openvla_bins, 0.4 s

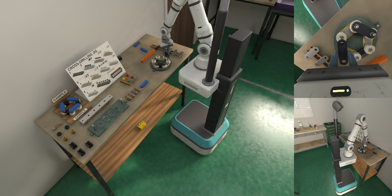R 166 -390 1725, 8 65 75, -93 31 -17, 29. Base. Camera 1136, -8 -66 -75

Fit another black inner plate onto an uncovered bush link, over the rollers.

132 135 126 126 124 123 47 128 128 128
